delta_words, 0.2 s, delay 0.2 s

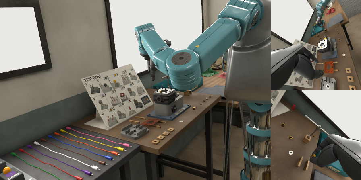R 307 386 1551, 0 100 0, -66 0 75, 0, tips 15 36 124, 16 56 125, 6 44 63. L 56 224 1019, 0 100 0, -6 0 -100, 15, tips 15 -26 124, 16 -67 126, 7 -43 74. Base. Camera 498, -3 26 96, 99 10 0

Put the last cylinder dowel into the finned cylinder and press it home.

R right 19 up 66 near 55 tipnear 1 ccw 17t501510497i501491497m500500500 L right 0 open 1t500500500i500500500m500500499 B500500500
